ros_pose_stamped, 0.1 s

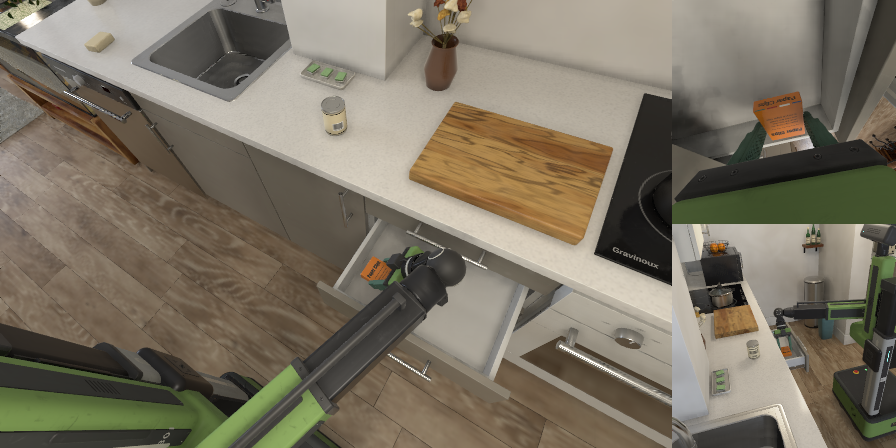R 123 686 716, -56 2 -83, -4 -100 0, 63. Camera 287 383 1544, -36 38 -85, 83 54 -11
pose: {position: {x: 0.1226, y: 0.6856, z: 0.7159}, orientation: {x: -0.956, y: 0.018, z: 0.291, w: 0.006}}
gripper: {position: 0.0632}

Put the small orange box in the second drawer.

pose: {position: {x: 0.1223, y: 0.6858, z: 0.6883}, orientation: {x: -0.956, y: 0.018, z: 0.292, w: 0.006}}
gripper: {position: 0.0534}
